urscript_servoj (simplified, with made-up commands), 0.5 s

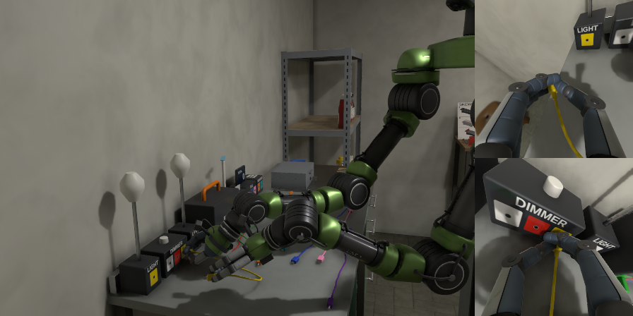R joints -25 41 57 -12 -56 97, 817 -13 40, 73 -50 -47, -20 -81 56, 0, tips 0 -4 140, 12 -6 140, -12 15 147. L joints 1 17 102 30 -74 54, 737 202 83, 89 15 -44, -5 -91 -41, 0, tips 0 8 145, 12 1 143, -12 -13 147. Torso joints 565. Base. Camera 709 1056 526, -4 -98 -20, -100 5 -4
right: servoj([-0.4360, 0.7184, 1.0023, -0.2045, -0.9737, 1.6852])
right: rq_move(255)
right: set_thumb([0.000, -0.004, 0.140])
right: set_index([0.012, -0.006, 0.140])
right: set_middle([-0.012, 0.015, 0.147])
left: servoj([0.0228, 0.2910, 1.7788, 0.5291, -1.2959, 0.9415])
left: rq_move(255)
left: set_thumb([0.000, 0.008, 0.145])
left: set_index([0.012, 0.001, 0.143])
left: set_middle([-0.012, -0.013, 0.147])
set_torso([0.565])
set_base([0.000, 0.000, 0.0000])

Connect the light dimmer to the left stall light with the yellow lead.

right: servoj([-0.4377, 0.6938, 1.0530, -0.2042, -0.9865, 1.6737])
right: set_thumb([0.000, -0.006, 0.140])
right: set_index([0.012, -0.004, 0.140])
right: set_middle([-0.012, 0.017, 0.147])
left: servoj([0.0235, 0.2867, 1.7885, 0.5293, -1.2990, 0.9429])
left: set_thumb([0.000, -0.003, 0.140])
left: set_index([0.012, 0.006, 0.140])
left: set_middle([-0.012, 0.010, 0.135])
set_base([0.001, 0.000, -0.0006])
